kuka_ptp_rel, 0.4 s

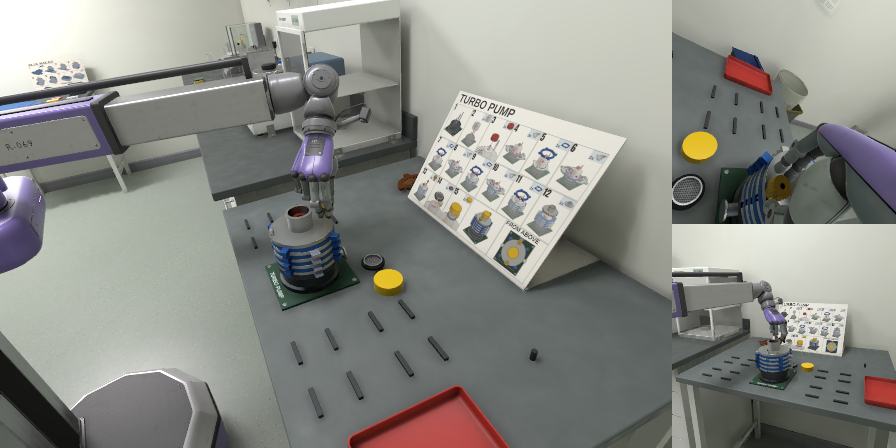R joints 25 91 264 -35 -104 106, 657 -399 156, 0 0 -100, -71 -70 0, 29, tips 15 26 122, 23 69 123, 6 69 123, -8 31 77, -18 31 68. Torso joints 689. Base. Camera 359 -954 516, 41 73 -54, 83 -55 -11

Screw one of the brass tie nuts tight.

PTP_REL {A1 1.81, A2 0.12, A3 -86.3, A4 3.10, A5 28.19, A6 -39.16}
GRIP(28.7)
SET_little({little_x -0.2, little_y 0.9, little_z 2.7})
